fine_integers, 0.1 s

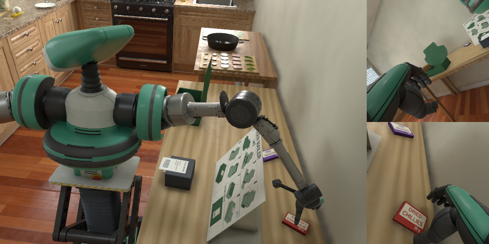R -58 -767 72, -4 -8 -100, 85 -52 1, 83, tips 15 -2 124, 21 96 126, 4 96 125, -13 97 122, -27 93 108. L 287 359 167, 27 -59 -76, -31 69 -65, 39, tips 15 -20 124, 21 -74 125, 4 -74 125, -13 -74 121, -27 -77 110. Base. Camera -782 -350 935, 82 4 -57, 9 -99 5
-5849,-76667,7198,26959,15136,-1073,8315,1500,-220,12440,2096,9584,12572,398,9605,12537,-1267,9658,12158,-2687,9325,10761,28721,35871,16720,-5843,27525,-10173,3851,1502,-2025,12433,2114,-7365,12498,387,-7387,12527,-1259,-7424,12149,-2723,-7662,10966,0,0,0

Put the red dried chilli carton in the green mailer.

-5783,-76746,3368,27021,15000,-1099,8353,1498,-247,12436,2100,9625,12562,399,9621,12538,-1269,9643,12159,-2774,9654,10584,28757,35815,16752,-5841,27528,-10164,3872,1516,-2069,12431,2110,-7372,12495,391,-7357,12522,-1255,-7400,12147,-2730,-7625,10967,5,5,1
